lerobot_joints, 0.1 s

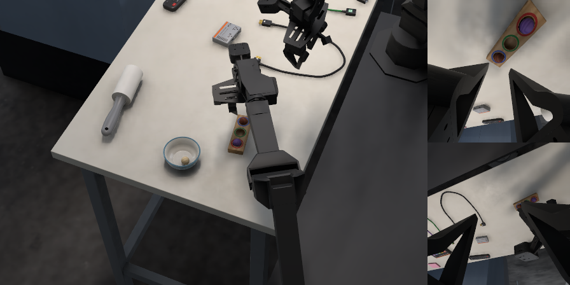R joints 62 11 68 -3 101 66, 265 -112 246, 5 -2 -100, 9 100 -1, 66. L joints 58 46 45 0 76 -1, 380 -44 78, 12 -21 -97, 85 52 -1, 31. Camera -26 986 1415, 26 -54 -80, -92 -39 -3
{"right_j1.pos": 61.5, "right_j2.pos": 11.3, "right_j3.pos": 67.8, "right_j4.pos": -2.8, "right_j5.pos": 100.7, "right_j6.pos": 66.3, "right_grip.pos": 100, "left_j1.pos": 57.9, "left_j2.pos": 45.6, "left_j3.pos": 44.6, "left_j4.pos": 0.5, "left_j5.pos": 75.8, "left_j6.pos": -0.6, "left_grip.pos": 47}

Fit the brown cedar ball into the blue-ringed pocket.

{"right_j1.pos": 61.5, "right_j2.pos": 11.3, "right_j3.pos": 67.8, "right_j4.pos": -2.8, "right_j5.pos": 100.7, "right_j6.pos": 66.3, "right_grip.pos": 100, "left_j1.pos": 57.9, "left_j2.pos": 40.4, "left_j3.pos": 48.5, "left_j4.pos": 0.5, "left_j5.pos": 77.0, "left_j6.pos": -0.7, "left_grip.pos": 47}
